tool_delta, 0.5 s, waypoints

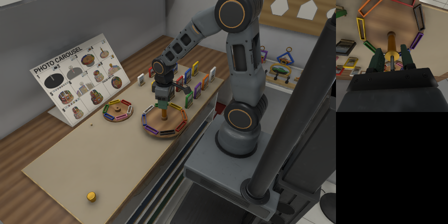R -22 630 722, -2 100 -2, -21 -2 -98, 41. Base. Camera 770, -1 69 72, 100 1 0

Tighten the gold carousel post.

R500500500498502385500 B500500500
